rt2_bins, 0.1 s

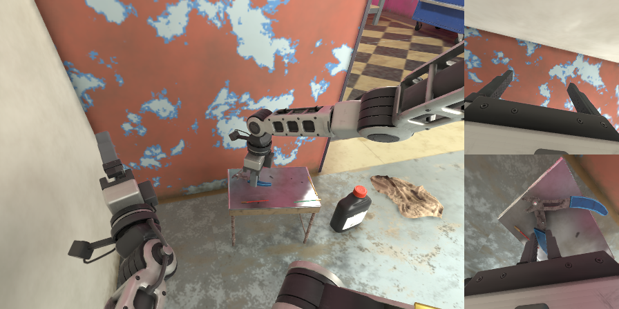R 420 -431 267, 2 4 -100, 12 -99 -4, 17. L 566 -113 532, 84 -50 20, -17 10 98, 110. Camera 202 77 838, 39 -66 -65, -87 -50 -1

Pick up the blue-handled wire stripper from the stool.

0 137 139 142 142 123 114 255 128 128 128 128 128 128 0
